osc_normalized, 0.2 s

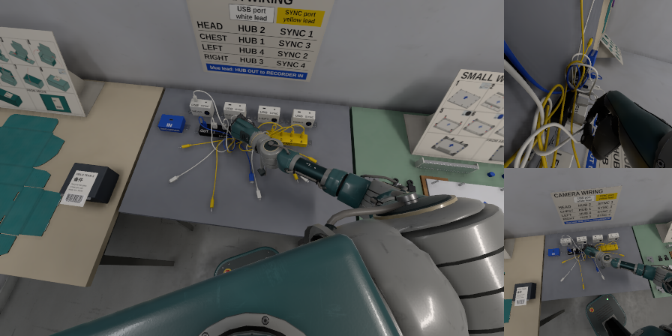R 588 -148 67, 84 -35 -42, 42 91 6, 0, tips 17 37 106, 19 52 108, 7 43 66, -10 40 59, -21 40 54. Base. Head -18 65. Camera 109 -22 741, 39 -13 -91, -31 -95 0

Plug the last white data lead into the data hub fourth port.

[-0.008, 0.004, -0.036, 0.000, 0.000, 0.000, 0.99, 0.000, 0.018, -0.009, 0.006, -0.010, -0.005, 0.000, 0.000, -0.006, 0.000, 0.003, -0.006, -0.002, 0.007, -0.008, 0.000, 0.000, 0.000, 0.000, 0.000]
